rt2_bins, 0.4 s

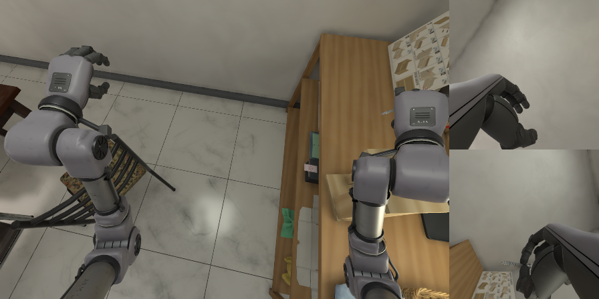R 503 -422 1187, 54 -58 -61, 79 9 61, 0, tips 16 37 107, 21 53 109, 5 45 65, -12 42 57, -28 39 52. L 580 293 1212, 74 4 -67, -67 9 -74, 36, tips 15 -21 124, 23 -72 125, 5 -73 125, -13 -72 122, -34 -74 110. Base. Head 0 66. Camera 220 0 1570, 41 0 -91, 0 -100 0

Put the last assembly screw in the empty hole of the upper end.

0 101 102 129 98 153 50 255 128 128 128 128 128 128 128 128 128 128 128 128 128 128 128 128 128 128 128 128 128 158 128 128 128 128 128 128 128 128 128 128 128 128 128 128 128 128 128 128 128 128
